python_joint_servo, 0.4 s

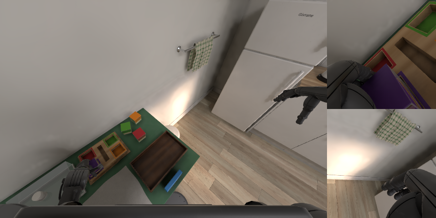R joints -63 75 90 126 86 -80 21, 374 -428 438, 0 0 -100, 100 0 0, 81, tips 13 -10 103, 18 89 104, 3 90 105, -11 90 102, -24 88 86. L joints -37 13 17 121 -6 -58 45, 281 399 45, 1 2 -100, -71 -70 -2, 78, tips 13 6 104, 18 -86 105, 3 -83 105, -10 -84 102, -23 -83 89. Torso joints 853. Base. Head 0 49. Camera 129 -1 720, 66 0 -75, 0 -100 0
right.servo_j([-1.100, 1.305, 1.563, 2.192, 1.506, -1.401, 0.362])
right.gripper.move(0.081)
right.move_thumb(0.013, -0.010, 0.103)
right.move_index(0.018, 0.089, 0.104)
right.move_middle(0.003, 0.090, 0.105)
right.move_ring(-0.011, 0.090, 0.102)
right.move_little(-0.024, 0.088, 0.086)
left.servo_j([-0.640, 0.226, 0.303, 2.111, -0.099, -1.019, 0.777])
left.gripper.move(0.078)
left.move_thumb(0.013, 0.006, 0.104)
left.move_index(0.018, -0.086, 0.105)
left.move_middle(0.003, -0.083, 0.105)
left.move_ring(-0.010, -0.084, 0.102)
left.move_little(-0.023, -0.083, 0.089)
torso.move(0.853)
base.move(0.000, 0.000, 0.000)
head.move(-0.001, 0.851)

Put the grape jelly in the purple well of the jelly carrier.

left.servo_j([-0.643, 0.231, 0.309, 2.131, -0.091, -1.038, 0.774])
left.gripper.move(0.077)
left.move_thumb(0.013, 0.005, 0.104)
left.move_index(0.018, -0.085, 0.105)
left.move_middle(0.003, -0.084, 0.105)
left.move_little(-0.023, -0.084, 0.089)
